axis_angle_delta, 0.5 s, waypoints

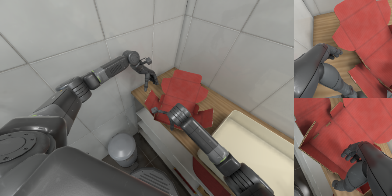R 408 11 852, -13 -9 -99, 99 6 -14, 64, tips 15 8 124, 21 86 125, 4 86 125, -13 86 122, -27 88 109. L 560 201 933, -33 -32 -89, -92 31 23, 96, tips 15 12 123, 21 -106 124, 4 -106 125, -13 -107 122, -28 -104 102. Base. Head 22 50. Camera 66 31 1449, 59 24 -77, 38 -93 0

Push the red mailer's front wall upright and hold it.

right position: -0.1 0.0 -0.9; rotation: 0.74 0.48 -0.46 0.3; gripper: 6.4; thumb: 0.0 0.1 0.0; index: 0.0 0.0 0.0; middle: 0.0 -0.1 0.0; ring: 0.0 0.0 0.0; little: 0.0 0.1 0.0
left position: 1.7 1.5 -0.9; rotation: 0.11 0.36 0.93 21.1; thumb: 0.0 0.0 0.0; index: 0.0 0.0 0.0; middle: 0.0 0.0 0.0; ring: 0.0 0.0 0.0; little: 0.0 0.0 0.0
base: 0.0 0.0 0.0
head: 0.1 0.0
